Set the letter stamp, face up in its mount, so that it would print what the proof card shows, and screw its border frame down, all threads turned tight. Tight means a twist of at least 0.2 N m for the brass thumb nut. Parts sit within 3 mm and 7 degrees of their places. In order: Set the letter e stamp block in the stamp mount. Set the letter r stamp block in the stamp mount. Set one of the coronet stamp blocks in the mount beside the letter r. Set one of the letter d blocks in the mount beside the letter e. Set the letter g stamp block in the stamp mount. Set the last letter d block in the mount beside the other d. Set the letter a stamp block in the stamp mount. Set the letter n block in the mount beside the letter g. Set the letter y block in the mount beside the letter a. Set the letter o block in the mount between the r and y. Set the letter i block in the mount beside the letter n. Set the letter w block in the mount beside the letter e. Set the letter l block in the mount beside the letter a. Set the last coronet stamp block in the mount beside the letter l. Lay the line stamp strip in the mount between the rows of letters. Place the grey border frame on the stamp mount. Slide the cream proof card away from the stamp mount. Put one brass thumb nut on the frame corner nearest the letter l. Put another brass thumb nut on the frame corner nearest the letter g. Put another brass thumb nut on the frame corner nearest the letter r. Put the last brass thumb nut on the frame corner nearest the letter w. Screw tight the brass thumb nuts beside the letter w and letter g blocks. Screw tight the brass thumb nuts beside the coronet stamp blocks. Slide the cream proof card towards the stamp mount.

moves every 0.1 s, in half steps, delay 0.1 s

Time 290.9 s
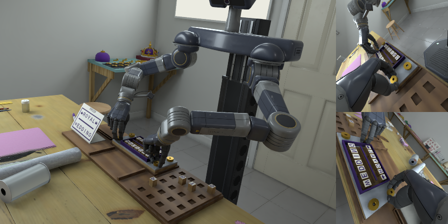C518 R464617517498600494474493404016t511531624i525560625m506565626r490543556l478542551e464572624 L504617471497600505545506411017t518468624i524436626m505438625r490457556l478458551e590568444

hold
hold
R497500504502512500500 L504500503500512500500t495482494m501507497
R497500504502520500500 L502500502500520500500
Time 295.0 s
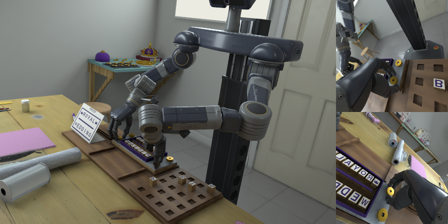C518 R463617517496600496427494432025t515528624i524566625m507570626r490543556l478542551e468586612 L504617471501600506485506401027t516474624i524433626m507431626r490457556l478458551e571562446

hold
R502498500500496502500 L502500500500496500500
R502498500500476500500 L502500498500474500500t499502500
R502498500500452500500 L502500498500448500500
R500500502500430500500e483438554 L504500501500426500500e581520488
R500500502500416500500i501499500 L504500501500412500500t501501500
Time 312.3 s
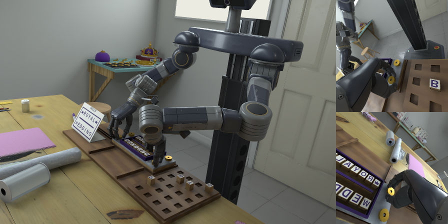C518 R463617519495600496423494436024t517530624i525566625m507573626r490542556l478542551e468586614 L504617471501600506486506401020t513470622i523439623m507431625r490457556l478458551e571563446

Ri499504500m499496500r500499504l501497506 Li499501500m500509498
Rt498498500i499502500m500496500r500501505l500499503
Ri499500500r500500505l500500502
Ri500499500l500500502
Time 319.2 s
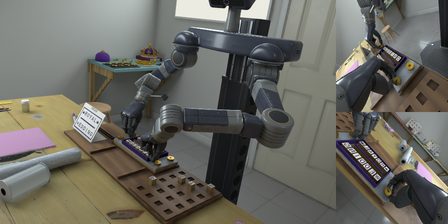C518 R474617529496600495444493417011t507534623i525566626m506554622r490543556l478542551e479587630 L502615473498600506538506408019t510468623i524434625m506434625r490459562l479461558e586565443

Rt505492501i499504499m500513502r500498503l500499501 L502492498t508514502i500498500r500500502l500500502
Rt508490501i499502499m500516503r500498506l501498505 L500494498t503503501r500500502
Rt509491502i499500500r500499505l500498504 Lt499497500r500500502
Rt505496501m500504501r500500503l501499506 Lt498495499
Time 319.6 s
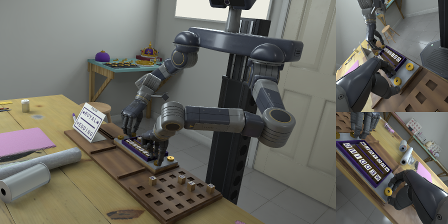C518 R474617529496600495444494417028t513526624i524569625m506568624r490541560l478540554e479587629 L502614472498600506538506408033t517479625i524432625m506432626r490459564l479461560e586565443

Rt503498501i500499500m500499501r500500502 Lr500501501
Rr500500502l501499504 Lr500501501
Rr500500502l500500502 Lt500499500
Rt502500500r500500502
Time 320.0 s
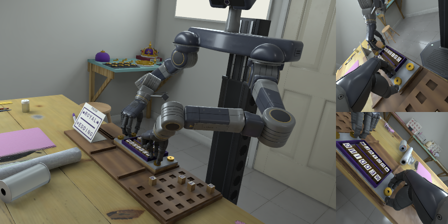C518 R474617529496600495444494417029t516524624i524568625m506568626r490541564l479539559e479587629 L502614472498600506538506408028t515475624i524432625m506432626r490460566l479461560e586565443

Rt501500500r500500502
L504500501500494500500
Rr500499501 L510502500500474500500
Rt500501501 L514506498500454500500e559508500
L512508500500444500500e560508502
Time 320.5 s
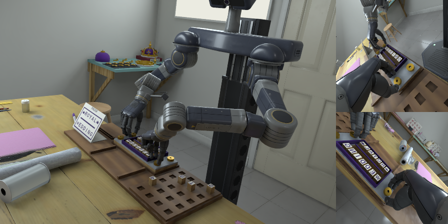C518 R474617529496600495444494417029t516524624i524568625m506568626r490540565l479539559e479587629 L503615472497600505550506414028t515475624i524432625m506432626r490460566l479461560e593566443

Rt500501500 L506510501500442500500e554506503
L504510503500444502500e548502504
L502506502500450502500t500495500i500505500m500506500
Rt500501500 L502504502500470500500t500490500i500510500
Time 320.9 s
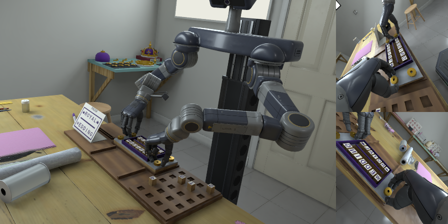C518 R474617529496600495444494417029t516524625i524568625m506568626r490540566l479539559e479587629 L504617472495600503581506442027t515474624i524432625m506432626r490460566l479461560e604566444

L502502502500490500500t500495500i500505500m500506500
Lt500500499i500501500m500502499
Lt501489496i499504498m500507497r500500499l500500499
Rt499501500 Lt502478492i498510496m500512494r500500497l500500497
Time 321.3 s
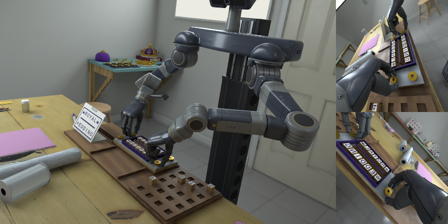C518 R474617529496600495444494417028t516525625i524568625m506568626r490540566l479539559e479587629 L504617472495600503586506450021t515471624i524436626m506435626r490460566l479461560e604567444

Lt503473490i498513495m499515493l501500497
Lr500500497
Lr500500497l501499498
Rt499501499 Lt501479493i498510497m500513495l501500498
L500498498500502500500t501484495i498507498m501511496r500500497l500500498
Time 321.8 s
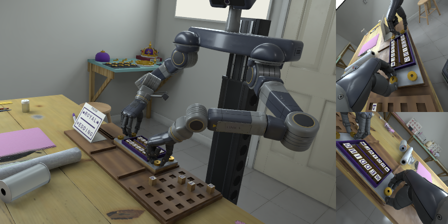C518 R474617529496600495444494417028t515525625i524568625m506568626r490540566l479539559e479587629 L504617472495600503586506450017t516468624i524438625m505436625r490460561l479460556e604567444

L500498498500510500500t501482494i498508497m501512495r500499497l500500498
Rt499501500 L500500498500520500500t501479493i498510497m500513495l500500498
L500500500500524500500t500477491i498512496m499514494r500499498l500499498
L502498500500524500500t500476491i498513496m499515494r500499498l500499498
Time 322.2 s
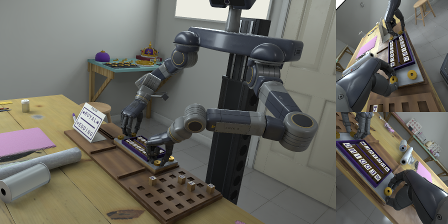C518 R474617529496600495444494417027t515526624i524568625m506568626r490540566l479539559e479587629 L504617472495600504581506441017t517469624i523437625m506436626r490459558l479460553e602567444

L502500500500524500500
L500500500500524500500t499476491r499499499l500499499
Rt499500500 L502498502500524500500e478494496
L502500502500524500500
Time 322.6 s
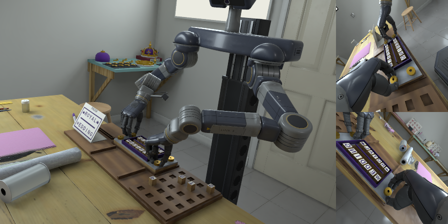C518 R474617529496600495444494417027t515526624i524568625m506568626r490540566l479539559e479587629 L504617472496600504569506428017t518468624i523436625m505438625r490458557l478459551e598567444

L502500502500524500500t497476490m501512494r500499499
L502500502500524500500
L502498502500524500500
L504498503500524500500t494477491i499515495
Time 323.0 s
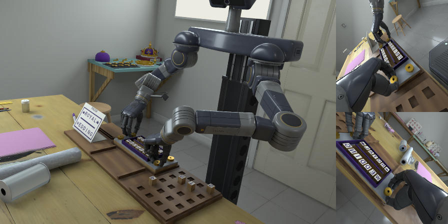C518 R474617529496600495444494417028t515525624i524568625m506568626r490540566l479539559e479587629 L504617472497600505555506417016t520468624i523436625m505438625r490457556l478459551e593567443

L504498503500524500500
L504498503500526500500t492477491m500511495
Rt500500501 L504498503500526500500e472490499
L504498503500524500500t491477491i497514495m501511495
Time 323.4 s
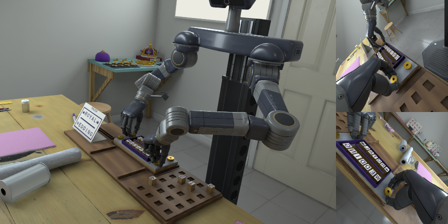C518 R474617529496600495444494417028t515526624i524568625m506568626r490540566l479539559e479587629 L504617471497600506540506409015t521468624i525436625m505439625r490457556l478459551e588566443

hold
R502502502 Lt489477491
Rt500499500
hold
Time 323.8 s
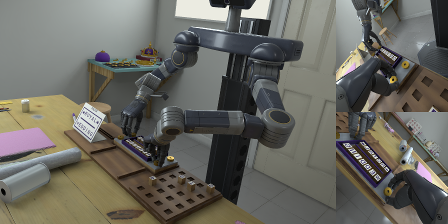C518 R474617529496600495444494417026t515527625i524568625m506568626r490540566l479539559e479587630 L504617472498600506533506406016t519468624i524438625m506437625r490457556l478459551e587566443

Li498511496m500514494
Rt500498500 Lt494478491i498510496m500513494
Rt500497500 Lt495489497i499505499m500506498
Lt500501500i500499500m500499500
Lt500502500i500498500m500498500
Lt499503500i500498500m500497500
Rt499497500 L502500502t499504500i500497500m500496500
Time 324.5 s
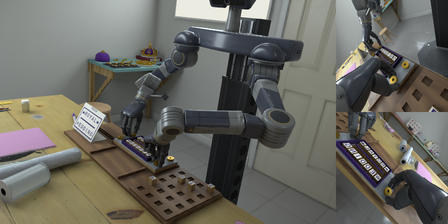C518 R474617529496600495444494417027t515526624i524568625m506568626r490540566l479539559e479587630 L504617472498600506533506406021t519471624i524435625m506435625r490457556l478459551e586566443

hold
Lm500496500
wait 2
R502498500t500497501 L502500502m500497501
R502490500 L502492502m500497501
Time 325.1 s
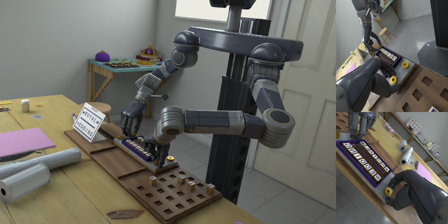C518 R474617529496600495444494417028t515525624i524568625m506568626r490540566l479539559e479587630 L504617472498600506533506406026t519473624i524433625m506432625r490457556l478459551e586566443

R497476504498500502500t500502501i500496500m500495500 L504480501498502500500
R475458514493506505500t500506500i500495500 L514464500496502497500m500499500r500500501l500500501
R453446524486510510500t500507500 L523452498492500497500t498505500i500495500m500497500r500500503
R437446534481514515500t501509498i499497499m500497499 L525446498492498499500t497514500i500486500m500489499r500501504l501502505e518462487
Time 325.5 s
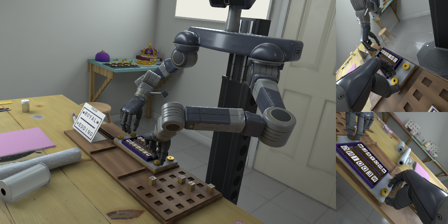C518 R470611531494599491442489419022t515527625i524564625m506564626r490540566l479539559e480585633 L506612472499600504532504405027t519474624i524433625m506430626r490458556l478458552e588562442

R428452538479516517500t500502500i500499500m500499500 L520444499494500499500t497514500i500486500r500502507l500501503
R425454538479516517500 L514444500r500501504l501503504
R423456537481516519500m500501500e546492540 L506442501498500498500r500499503l501502503
R420460539480518521500e547498532 L502446500r500500502l501501503
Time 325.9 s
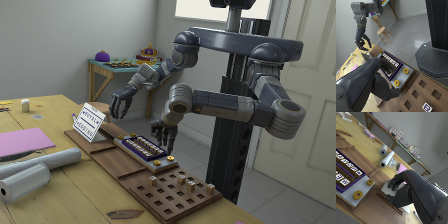C518 R454600538480595478436470430017t515530625i524563625m506563625r490540566l479539559e490582644 L510599471500600500532500405054t516488624i524419625m506419625r490459563l478461556e590555440

R425464538480518521500 L502450500r500501503
R435476534483514517500 L502462500i499500500
R449488526487512514500 L502474500l500500501
R473496514492506509500 L502486500
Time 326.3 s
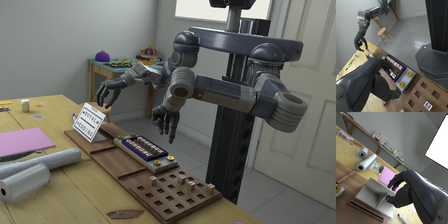C518 R436593546463587469433451444018t515530625i524563625m506563625r490540566l479539559e499584648 L510589471500600500532500405055t515488624i524418625m506419625r490460566l479461559e589551439

R493498503497502504500
hold
hold
R499508492
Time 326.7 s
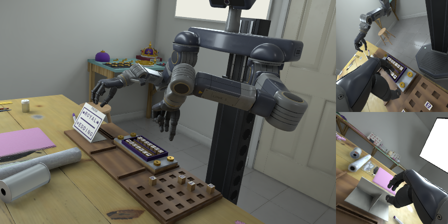C518 R435593546461586468433450445018t515530625i524563625m506563625r490540566l479539559e500585647 L510589471501600500532500405055t515488624i523418625m506419625r490460566l479462559e589551439

R494518485t500504499i500497500m500497500
R491526484t500506499i499498500m500499500
R490526488t500505500i500497500m500497500
R493520493t500504500i500495500m500495500
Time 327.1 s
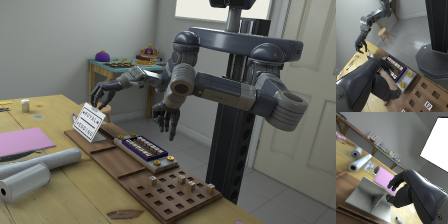C518 R433598543461587468433450445011t515535624i524561625m506562625r490540566l479539559e500589644 L510589471501600500532500405055t515488624i523418625m506419625r490460566l479462559e589551439

R497512495t500504500
R500506498t500505500i500495500m500495500
Ri500494500m500495500
Rt500504500i500494500m500495500
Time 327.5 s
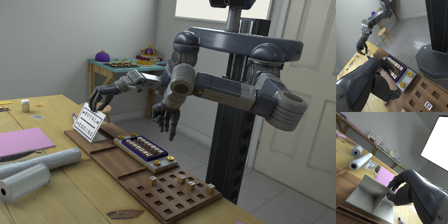C518 R432600542461586468433450445002t515539624i524556626m506556625r490540566l479539559e500590643 L510589471501600500532500405055t515488624i523418625m506419625r490460566l479462559e589551439

Rt500504500i500498500m500495500
Rt500505498i499497498m500498499
Rt501511496i498495497m500497497r500501498l500500498
R500498500t502515494i498492497m500494496r500500497l501500497
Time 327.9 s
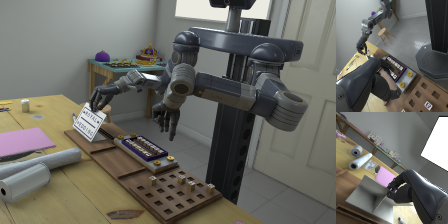C518 R432600542461586468433450445000t515540625i524554626m506554626r490540566l479539559e500590643 L510589471501600500532500405055t515488624i523418625m506419625r490460566l479462559e589551439

R502494500
R507494497r500500497l501501498
R509496493r500500497l500500498
R515496486l500500498
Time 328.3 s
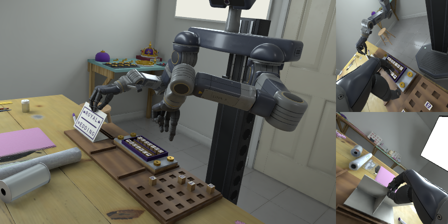C518 R433600541461586468433450445000t515541624i524553626m507554625r491540561l479540556e500591642 L510589471501600500532500405055t515488624i523418625m506419625r490460566l479462559e589551439

R519498483500498500500r500500497l500500498
R521498481
R519498483r500501497l500501498
R517498485
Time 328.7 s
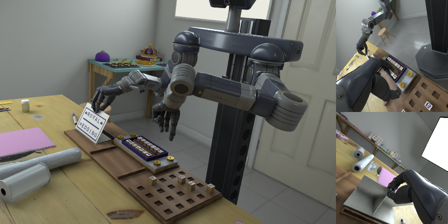C518 R436599538462587468434450444000t515541624i524553626m507554625r491540559l479540554e500594639 L510589471501600500532500405055t515488624i523418625m506419625r490460566l479462559e589551439

R512500488500498502500
R507502495r499501499l500501498
R502504500500500500500
hold
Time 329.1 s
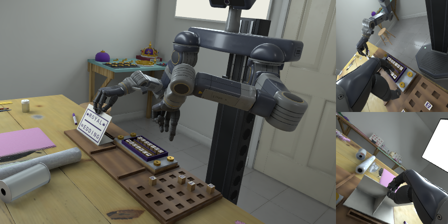C518 R438600536461586467435449444000t515541624i524553626m507554625r490541557l478541552e500595638 L510589471501600500532500405055t515488624i523418625m506419625r490460566l479462559e589551439

Rr500501499
hold
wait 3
R502500502
hold
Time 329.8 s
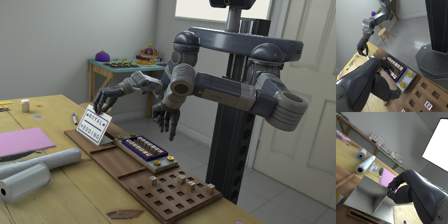C518 R438600536462586467434450444000t515541624i524553626m507554625r490542556l478542551e500595638 L510589471501600500532500405055t515488624i523418625m506419625r490460566l479462559e589551439

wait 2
Rt501507498i499497499m499497499
Rt500499500i500499500m500499500
Rt500498500i500502500m500501500
Rt500498500i500503500m500503500
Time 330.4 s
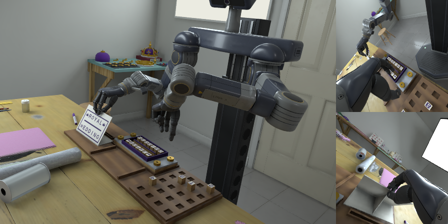C518 R438600536462586467434450444000t515539625i525553626m507554626r490542556l478542551e500595638 L510589471501600500532500405055t515488624i523418625m506419625r490460566l479462559e589551439

Rt500497500i500505500m500505500
Rt500493500i500509500m500508500r500499502l500499501
Rt500491500i500509500m500507500r500497503l501497503
Rt500494500m500505500r500499506l500498505
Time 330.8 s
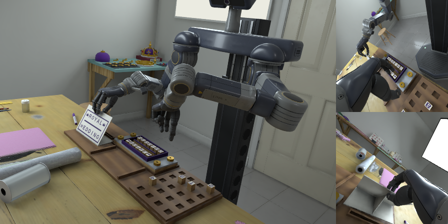C518 R438600536462586467434450444014t515533625i524562626m507562625r490541558l478540552e500595638 L510589471501600500532500405055t515488624i523418625m506419625r490460566l479462559e589551439

Ri499503500r500499504
Rt500499500r500500503l500500502
Rr500500502l501500502
Rr500500502
Rr500500502
Rr500500502l500500502
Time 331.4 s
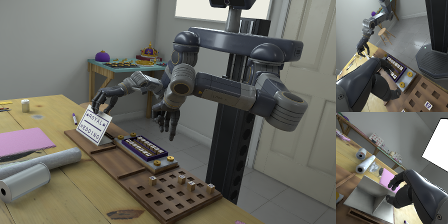C518 R438600536462586467434450444020t515530624i523565626m507564625r490540564l479539557e500595638 L510589471501600500532500405055t515488624i523418625m506419625r490460566l479462559e589551439

R504496503r500500502
R505492505r500500502l500500502
R507486507
R510476510e490486510
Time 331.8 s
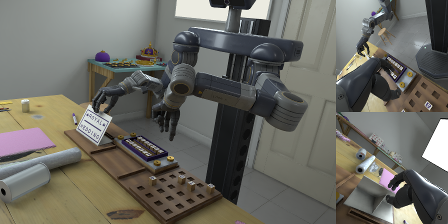C518 R439599537462586467434450444020t515530624i523565626m507564625r490540566l479539559e500594638 L510589471501600500532500405055t515488624i523418625m506419625r490460566l479462559e589551439

R514468513
R516466513
R516470513505500493500t500492500i500507500m500508500
R516472513515500482500t500490500i500510500m500510500
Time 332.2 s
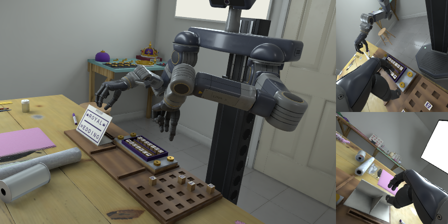C518 R442592539463588469433452443022t515528625i523566626m507566625r490540566l479539559e497590641 L510589471501600500532500405055t515488624i523418625m506419625r490460566l479462559e589551439

R518470515523500472500t500491500
R520466516528500466500
R520462516530500467500e395406476
R520462514530500467500e410410470
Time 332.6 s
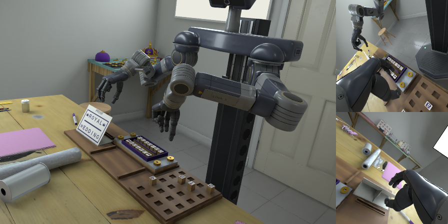C518 R446586543485598487425480436039t515520625i523574626m507574625r490540566l479539559e476574638 L510589471501600500532500405055t515488624i523418625m506419625r490460566l479462559e589551439

R516464511523500473500e436426469
R511468508515500482500
R507478505508500491500
R504490503503500496500
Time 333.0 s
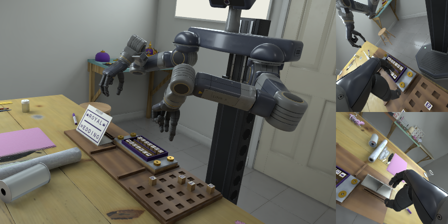C518 R449579545499600500424499435040t515519625i523575626m507574625r490540566l479539559e466562634 L510589471501600500532500405055t515488624i523418625m506419625r490460566l479462559e589551439

hold
hold
hold
hold
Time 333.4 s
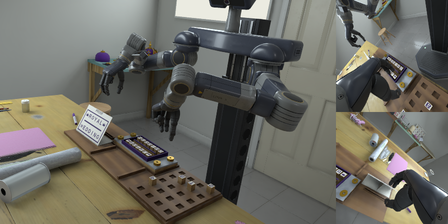C518 R449579546500600500424500435040t515519625i523575626m507574625r490540566l479539559e466562634 L510589471501600500532500405055t515488624i523418625m506419625r490460566l479462559e589551439

hold
hold
hold
hold
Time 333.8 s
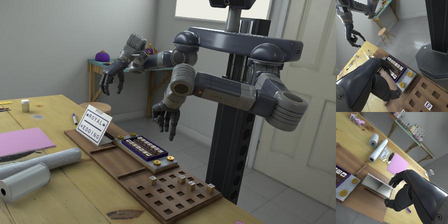C518 R449579546500600500424500435040t515519625i523575626m507574625r490540566l479539559e466562634 L510589471501600500532500405055t515488624i523418625m506419625r490460566l479462559e589551439

done
